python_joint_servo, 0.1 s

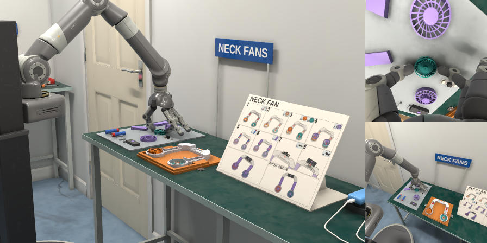R joints 9 42 -22 104 13 45 21, 544 -245 825, 0 0 -100, 20 -98 0, 55, tips 0 -40 164, 30 125 157, 0 38 165, -30 122 159. Torso joints 740. Camera -985 -1645 1378, 75 62 -24, 64 -77 1
arm.servo_j([0.163, 0.738, -0.391, 1.815, 0.224, 0.783, 0.362])
arm.gripper.move(0.055)
arm.move_thumb(0.000, -0.040, 0.164)
arm.move_index(0.030, 0.125, 0.157)
arm.move_middle(0.000, 0.038, 0.165)
arm.move_ring(-0.030, 0.122, 0.159)
torso.move(0.740)

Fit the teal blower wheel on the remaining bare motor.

arm.gripper.move(0.049)
arm.move_thumb(0.000, -0.037, 0.160)
arm.move_middle(0.000, 0.033, 0.160)
arm.move_ring(-0.030, 0.126, 0.156)
